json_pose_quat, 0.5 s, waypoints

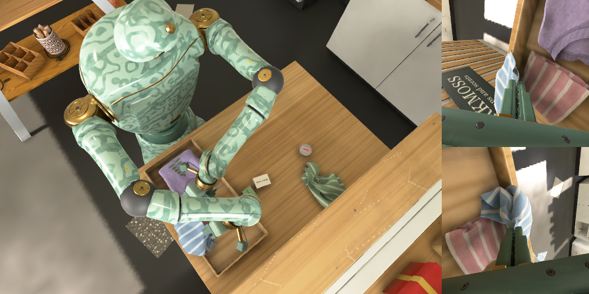R 587 -214 110, -24 -58 -78, -10 -78 61, 2. L 498 -197 110, 10 -62 -78, 10 79 -61, 2. Base. Camera 648 -203 1011, -25 24 -94, 70 71 -1
{"right": {"position": [0.587, -0.214, 0.110], "rotation": [0.318, 0.939, -0.088, -0.097], "gripper": 0.002}, "left": {"position": [0.498, -0.197, 0.110], "rotation": [0.065, 0.032, 0.943, -0.326], "gripper": 0.002}, "base": [0.000, 0.000, 0.000]}

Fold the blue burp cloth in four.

{"right": {"position": [0.583, -0.252, 0.177], "rotation": [0.322, 0.938, -0.084, -0.099], "gripper": 0.001}, "left": {"position": [0.494, -0.237, 0.178], "rotation": [0.067, 0.028, 0.941, -0.332], "gripper": 0.001}}
